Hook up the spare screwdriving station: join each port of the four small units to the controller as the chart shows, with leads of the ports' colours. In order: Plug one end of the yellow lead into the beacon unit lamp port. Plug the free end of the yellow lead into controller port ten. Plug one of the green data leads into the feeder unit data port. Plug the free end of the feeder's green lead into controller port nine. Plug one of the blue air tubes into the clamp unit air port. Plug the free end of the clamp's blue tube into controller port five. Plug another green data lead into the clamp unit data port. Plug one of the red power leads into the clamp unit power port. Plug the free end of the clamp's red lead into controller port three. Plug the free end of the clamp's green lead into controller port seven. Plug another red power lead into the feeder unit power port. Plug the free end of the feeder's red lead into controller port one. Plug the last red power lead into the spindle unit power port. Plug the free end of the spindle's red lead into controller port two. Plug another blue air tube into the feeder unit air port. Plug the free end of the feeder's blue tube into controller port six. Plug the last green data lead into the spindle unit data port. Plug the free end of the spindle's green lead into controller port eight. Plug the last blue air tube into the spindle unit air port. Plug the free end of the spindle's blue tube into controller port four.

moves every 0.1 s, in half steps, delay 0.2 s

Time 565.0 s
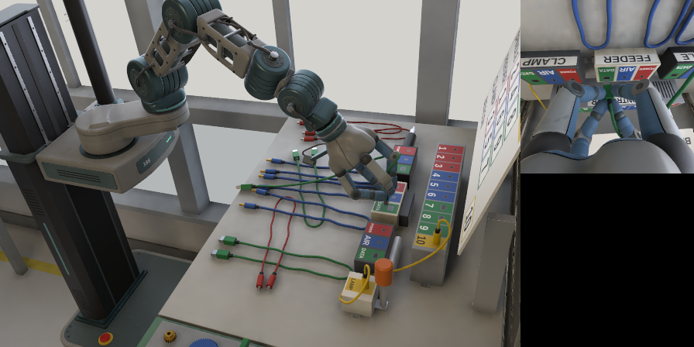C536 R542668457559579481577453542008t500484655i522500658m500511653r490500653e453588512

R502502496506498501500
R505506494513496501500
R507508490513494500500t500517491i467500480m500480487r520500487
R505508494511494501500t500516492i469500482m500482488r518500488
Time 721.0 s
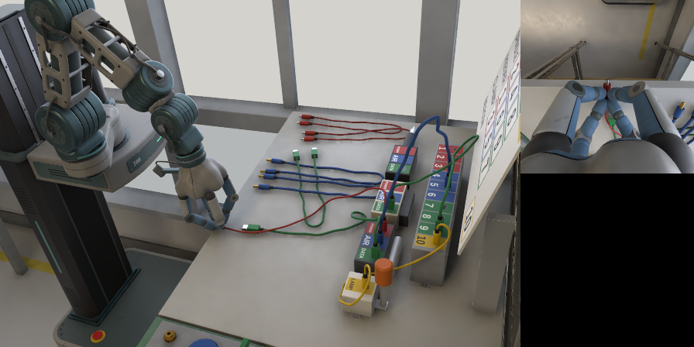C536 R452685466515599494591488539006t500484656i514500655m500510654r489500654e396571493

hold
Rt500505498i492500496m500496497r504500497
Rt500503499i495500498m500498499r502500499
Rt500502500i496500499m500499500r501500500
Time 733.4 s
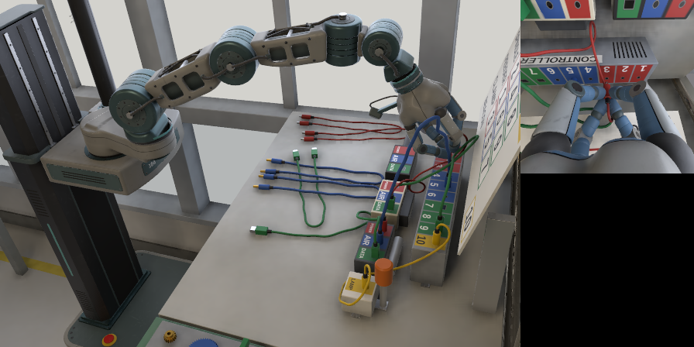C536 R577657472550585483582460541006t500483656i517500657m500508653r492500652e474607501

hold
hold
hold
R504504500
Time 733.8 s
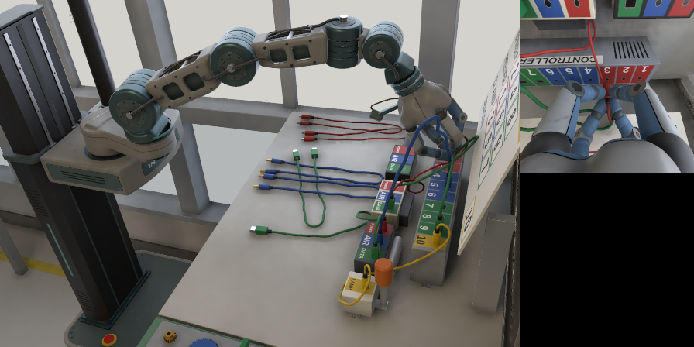C536 R577658472551584483581459541006t500483656i517500657m500508653r492500652e474608501

R507510499
R504514500
R503512499
R502506496501500498500
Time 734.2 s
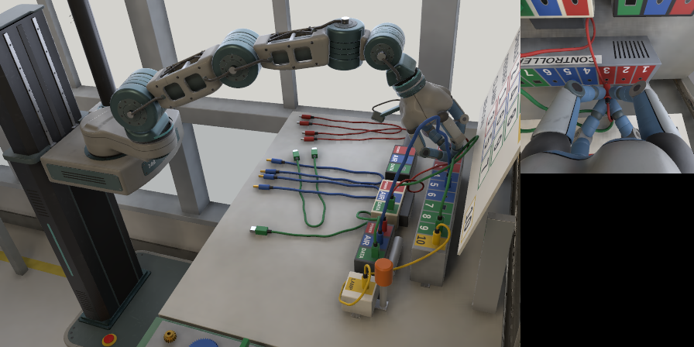C536 R578659472551584483581459541005t500483656i517500657m500508653r492500652e475609501

R504504497
R504504497
R505504498
R503508499
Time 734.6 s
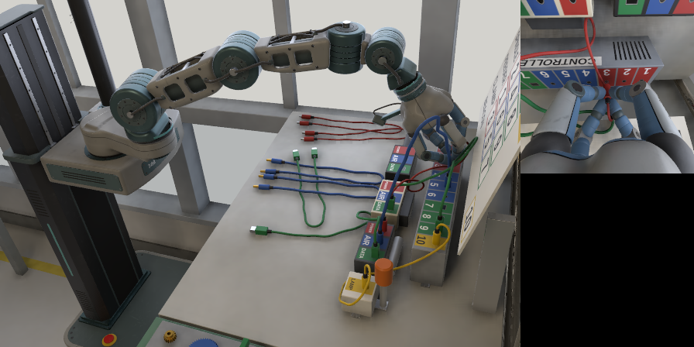C536 R578660472551584483581459541006t500483656i517500657m500508653r492500652e475610501

R500512500
hold
hold
hold
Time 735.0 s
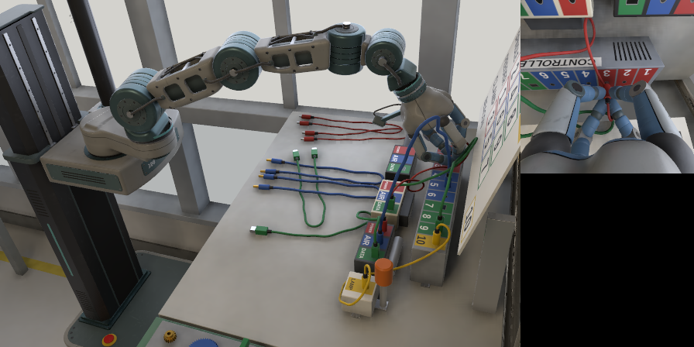C536 R578661472552584483581458541006t500483656i517500657m500508653r492500652e475610501

R503514499
R503520499499500497500
R504526497
R505526498499500497500e498512495
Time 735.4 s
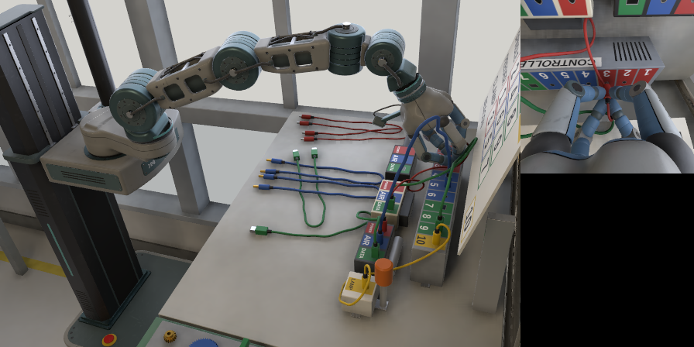C536 R579661472552584483581458541006t500483656i517500657m500508653r492500652e475610501

R505526498
hold
R501512498
R498502499
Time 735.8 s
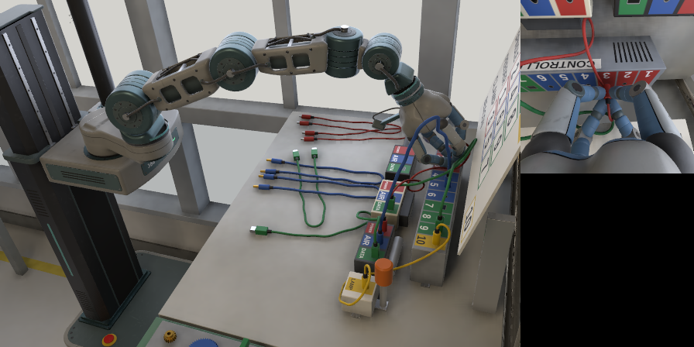C536 R579662472554582483580456542006t500484656i517500657m500508653r492500652e474610500

R498500499
hold
hold
R503506499499500497500
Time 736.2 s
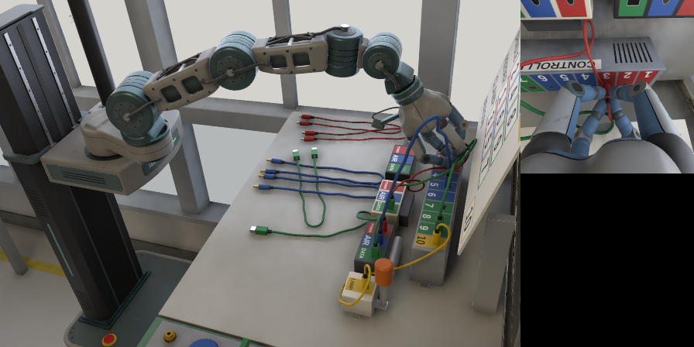C536 R578662472553583483580457542006t500484656i517500657m500509653r492500652e473609500

R503514499498500495500
R503520499499500493500
R504526497498500495500
R505524498499500497500
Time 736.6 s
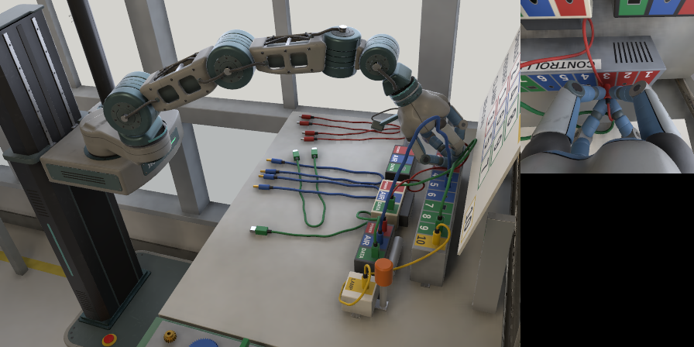C536 R578662472556581482579455542006t500484656i517500657m500508653r492500652e472609500

hold
R503514499
R501508498
R498502499
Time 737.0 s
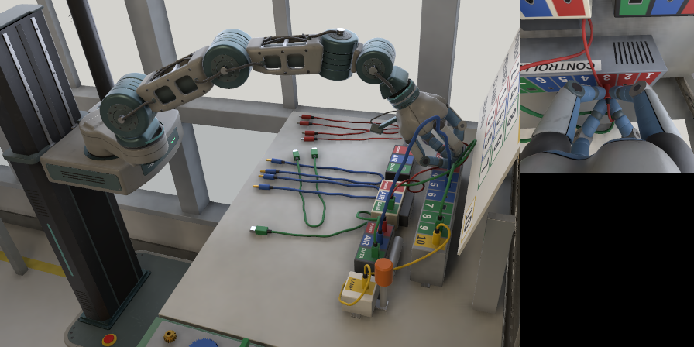C536 R578663472558580481578453542006t500484656i517500657m500508653r492500652e471608499

R497496501
hold
R500496500
hold
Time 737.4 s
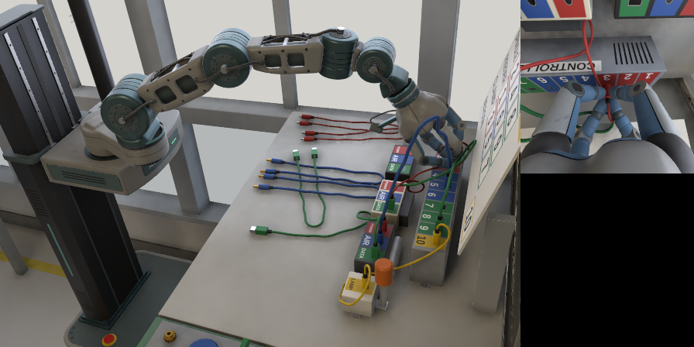C536 R578662472557580481578454542005t500484656i517500657m500508653r492500652e470607499

hold
R500500500
R500502500t500524485i463500472
Rt500517490i472500481m500480485r518500487
R500498500t500503497i491500494m500500498r499500499
Rt500493501i506500500m500514503r485500504
Rt500492502i508500501m500517505r482500506
Rt500492502i508500501m500517505r481500506
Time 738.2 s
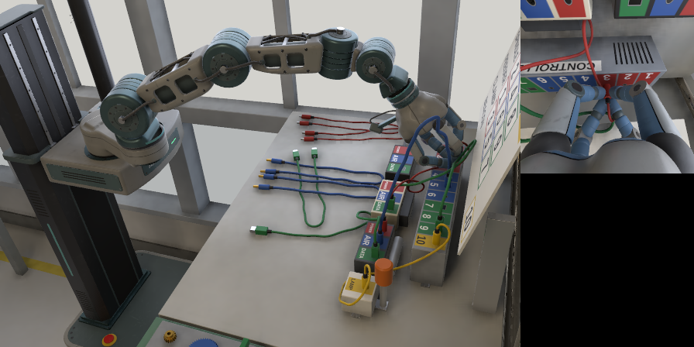C536 R578662472557580481578454542007t500483656i517500657m500509653r492500652e470607499

R498498499i505500501m500508502r492500502
R495490502t500499501i501500501m500502501r497500501
R487478505t500501500m500499500
R479464508i499500500
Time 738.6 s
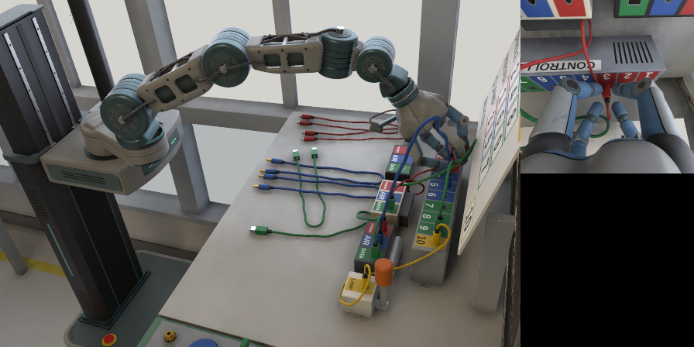C536 R578662472557580481578454542032t500474657i525500657m500526658r474500658e470607499

R468454507t500499500i501500500m500501500r499500500
R446456508502500505500
R421460507502498510500
R403468509503498512500e425446489
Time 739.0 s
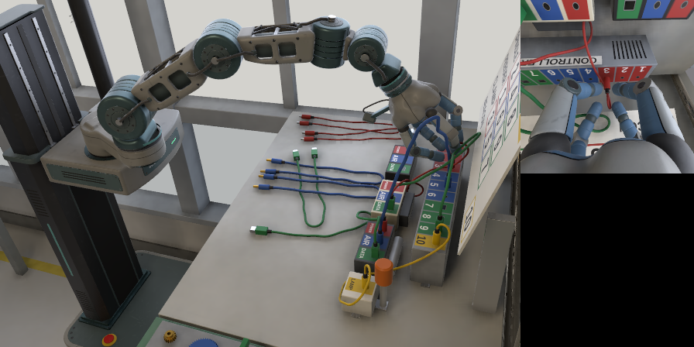C536 R574655473558580481578454542031t500475658i525500658m500525658r474500658e465601499

R394474510504498515500
R392482504505496518500
R390492499504496520500
R390504490504496520500
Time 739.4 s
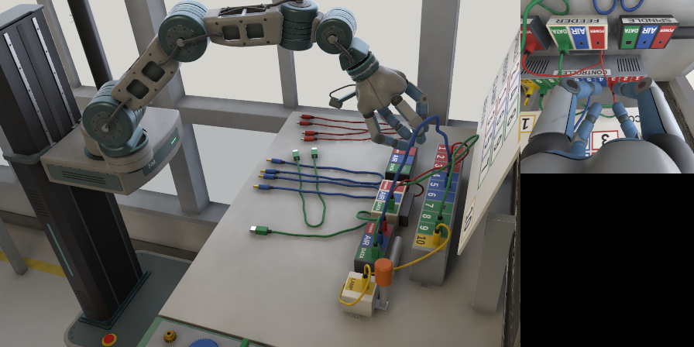C536 R554648475552584483581459542033t500474658i526500658m500526658r473500658e450589498

R391516482503496521500
R398528472503496521500
R401536467503496521500
R403540463501496521500
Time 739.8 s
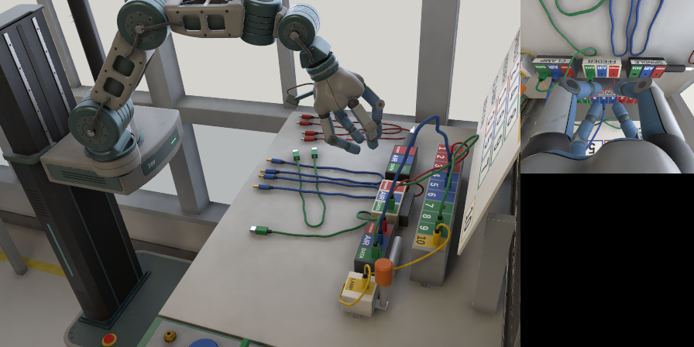C536 R531648473541590486584469544033t500474658i526500658m500526658r473500658e434580495

R403540463501496521500
R404540464501496521500
R406540465503496521500
R412546467505496522500e476504480
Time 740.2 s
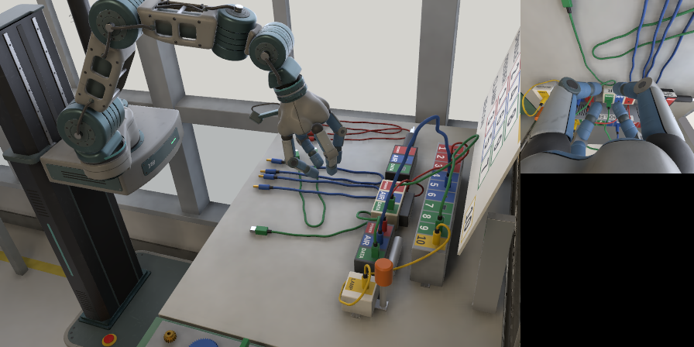C536 R509656466528595488587480546033t500474658i526500658m500526658r473500658e423577491

R421556471507498523500e488512479
R435564478509498522500e505518476
R450568485510500520500
R463558489510500516500
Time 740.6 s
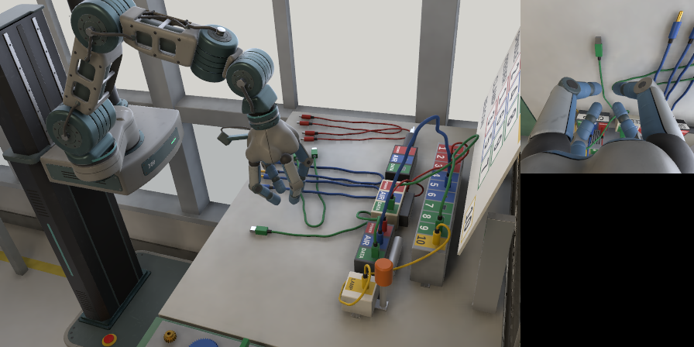C536 R490667459513599492588492548033t500474658i526500658m500526658r473500658e417578487

R474544494509500513500
R486524498
hold
hold
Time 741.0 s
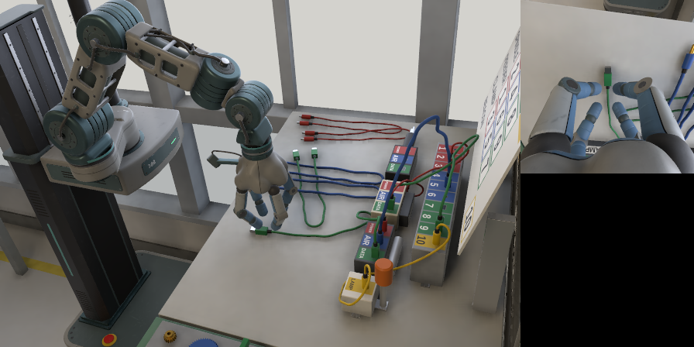C536 R481679457501600499588500548033t500474658i526500658m500526658r473500658e421581483

hold
R502508501t500506500i494500500m500494500r506500500
R501516503
R498520504
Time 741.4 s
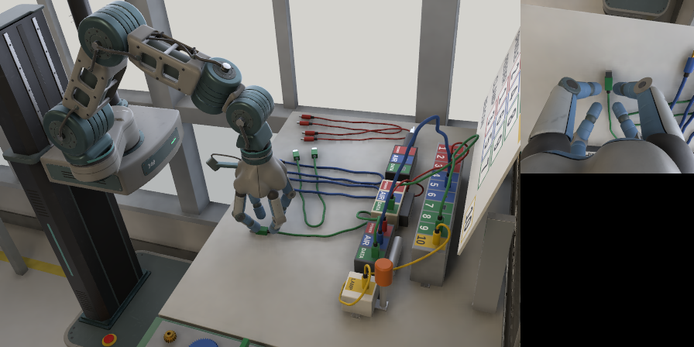C536 R480680457500600500588500548033t500474658i526500658m500526658r473500658e421582482

R498518504t500503498i495500498m500495498r505500498
R499514502t500501500i499500500m500499500r502500500
R500512500
R500510500
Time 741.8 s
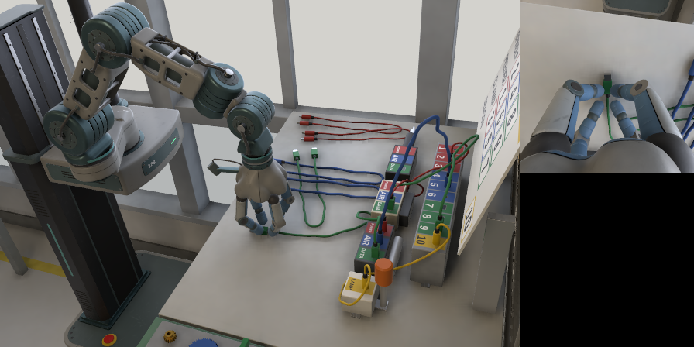C536 R480684458500600500588500548021t500480657i520500658m500520658r479500657e422583482

R496510500
R479510508500502500500
R457508517500506500500
R438506524502508501500
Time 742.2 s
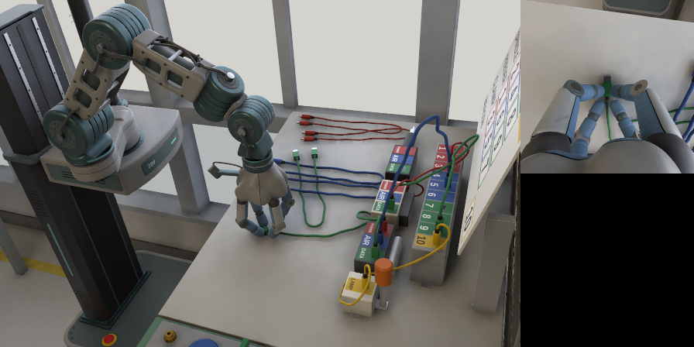C536 R480686458500600500588500548021t500480658i520500658m500520658r480500658e423583482

R430506527502506501500
R430506527502506501500
R430506527501508503500
R430506527501508503500
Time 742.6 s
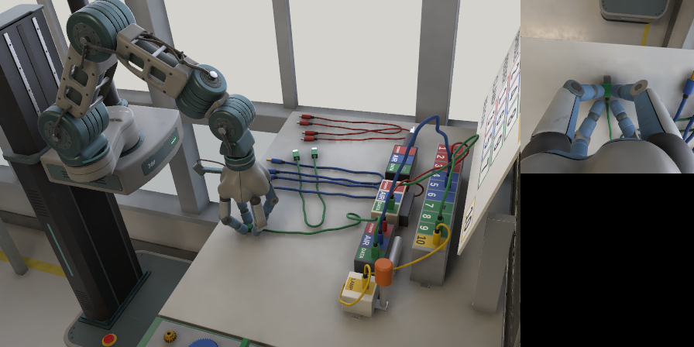C536 R470686462501600500590499544021t500480658i520500658m500520658r480500658e415579484

R435506525500506500500
R452508517499504497500
R471508511498502495500
R484504506495502487500t500501499i498500499
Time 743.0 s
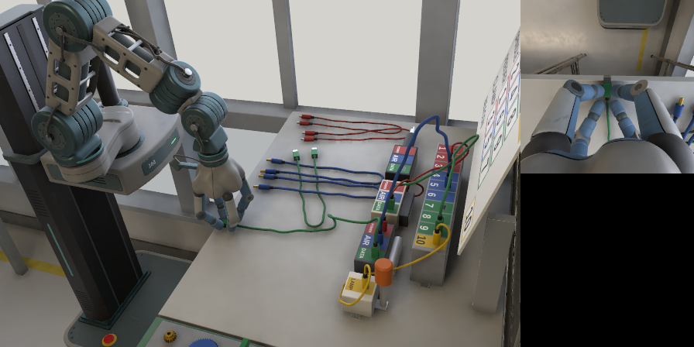C536 R456686467501600499592499539021t500480658i520500658m500520658r480500658e404574488

R487502505491502476500
R487504505488500470500i497500498
R489504504485500466500
R492506503486500465500t500502499i496500498e445496518
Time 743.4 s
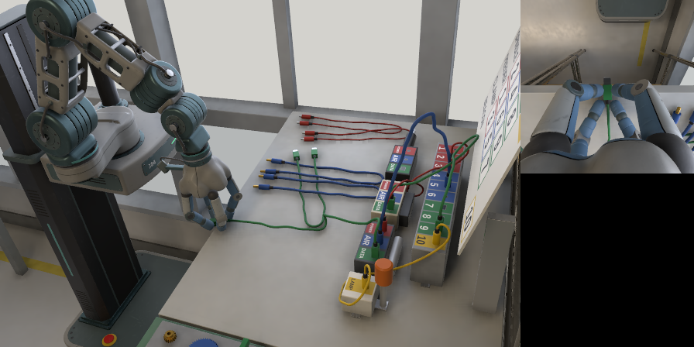C536 R452687469511599495592491538022t500479658i522500658m500520658r480500658e396572490

R492506503486500465500
R495506502488500465500i496500498e463508518
R496506503487500467500t500502499i495500498
R495506502489500473500
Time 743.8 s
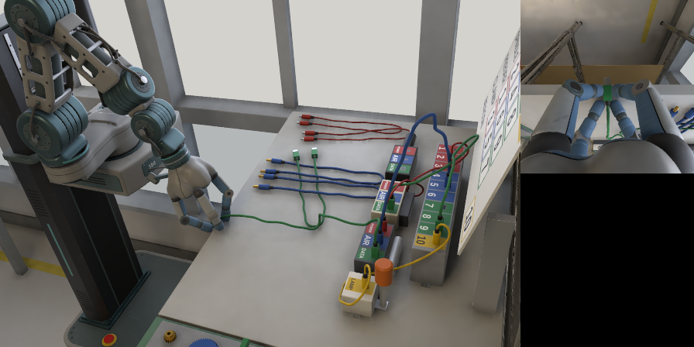C536 R451688469536592485587473540022t500479657i522500658m500520658r480500658e385571495

R499506502493498481500t500503499e490510506
R500502500498498490500
Ri494500498
R503502499500500500500
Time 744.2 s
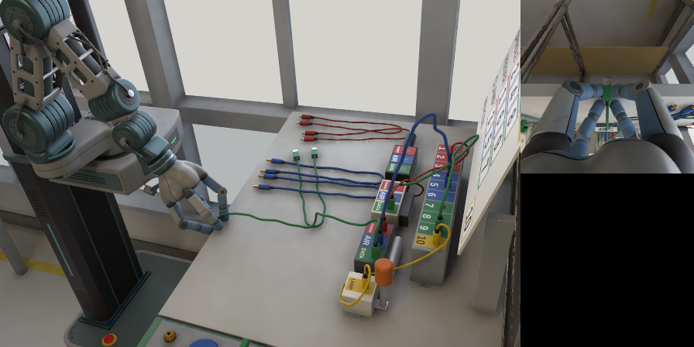C536 R451689469553582478581460543022t500479657i521500657m500520658r480500658e382573497

R501502498t500503499
R500500500t500502499i496500499m500498500r502500500
R500498500t500501500i499500500m500494500r506500500
R500498500i500500499
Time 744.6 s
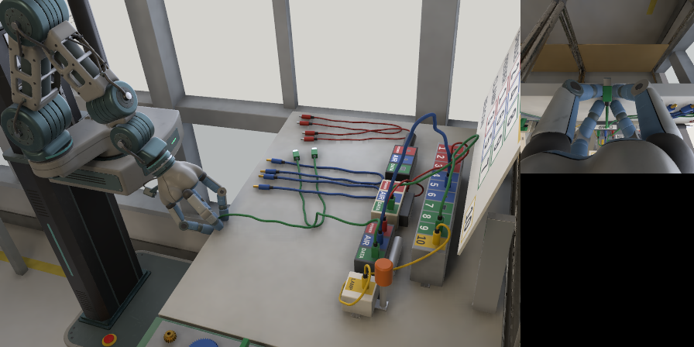C536 R450689469554581478580458544022t500479657i521500657m500520658r480500658e381573497

R499496502501500503500t500501500i500500499m500494500r506500500
R499494502t500501500r501500500e489500508
R500486500501500503500t500512494i481500491m500483490r517500490e481498511
R497476501502500505500t500523488i467500481m500468478r532500478
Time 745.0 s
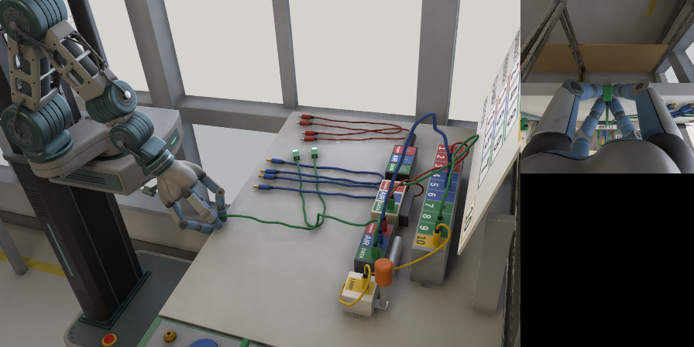C536 R450688470554582478580459543018t500478658i522500658m500516658r485500658e381573497

R503468499503500508500t500522487i467500480m500469477r532500477
R508462497503500508500t500521488m500472480r529500480
R519460491501500503500t500519489i471500482m500480485r521500485
R536460484498500495500t500520489i469500481m500478484r522500484
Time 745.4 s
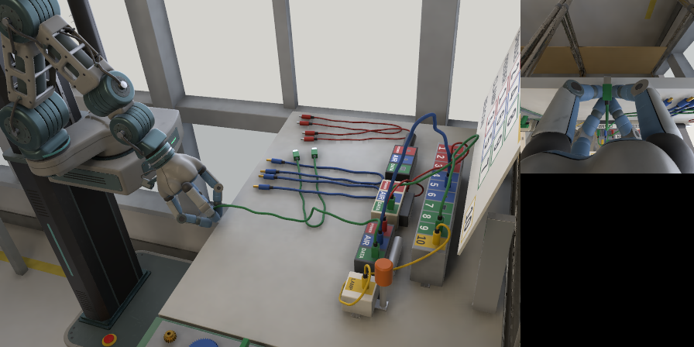C536 R450684470551584479582461543006t500481657i519500657m500506654r493500654e376572500

R541468484496500489500t500521488i467500479m500476482r524500482
R535474486495500491500
R522482491498500495500t500523487i466500477m500474480r526500480
Rt500525485i463500474m500471477r529500476
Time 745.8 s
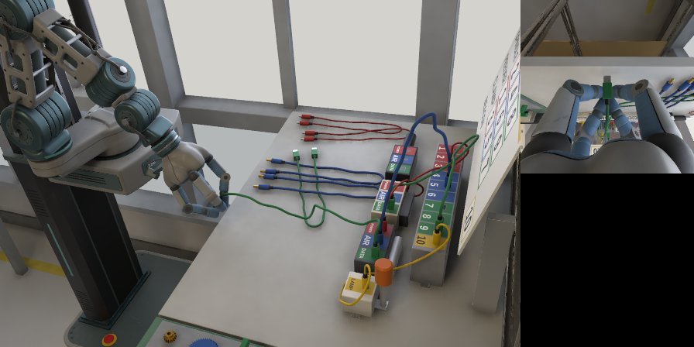C536 R456676467552583479581460543006t500481656i519500657m500507654r494500654e375571500

Rt500526484i461500472m500469474r531500474
hold
Rm500470475
hold
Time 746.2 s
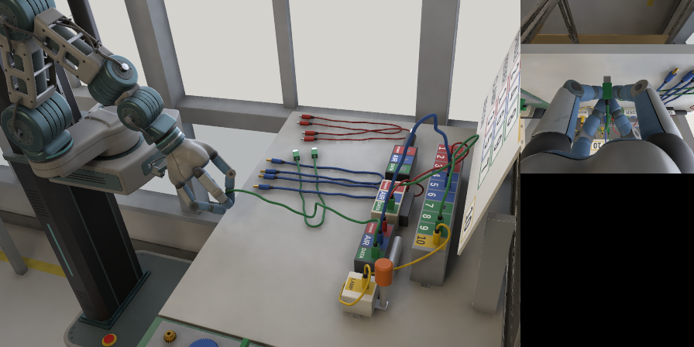C536 R459673466554581478580459544005t500483656i518500656m500506654r493500654e375571499

R500498500
R508484497
R521466492
R542450487499500497500
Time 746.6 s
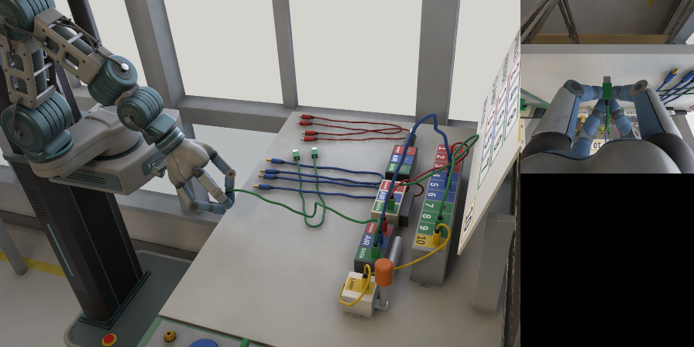C536 R459673466554581478580459544005t500483656i518500656m500506654r493500654e375571499

R562442481498500495500
R581450478497500492500
R594466478496502489500
R601474477494502488500
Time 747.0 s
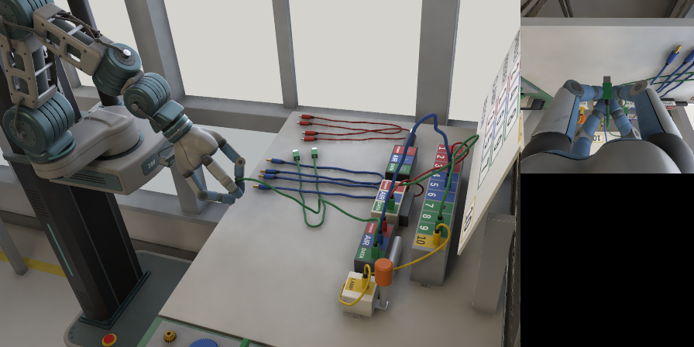C536 R468663463556580477579457544006t500482656i518500657m500507654r493500654e376570499

R602478475494500488500
R601478477495500487500e563526483
R601478477495500487500
R601478479495500487500
